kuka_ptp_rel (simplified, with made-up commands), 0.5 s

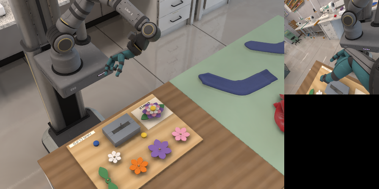R joints -83 40 -71 94 -12 94 -151, 407 33 268, 44 -80 -41, -87 -26 -43, 35, tips 13 4 105, 13 67 106, 5 36 62. Torso joints 540. Base. Camera 1142 -400 1083, -53 42 -74, 63 78 -1

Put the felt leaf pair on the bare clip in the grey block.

PTP_REL {A1 24.06, A2 10.23, A3 6.99, A4 -7.67, A5 2.97, A6 -14.22, A7 -7.65}
GRIP(15.8)
SET_thumb({thumb_x 0.1, thumb_y 10.5, thumb_z -0.3})
SET_index({index_x 0.5, index_y -6.8, index_z -1.4})
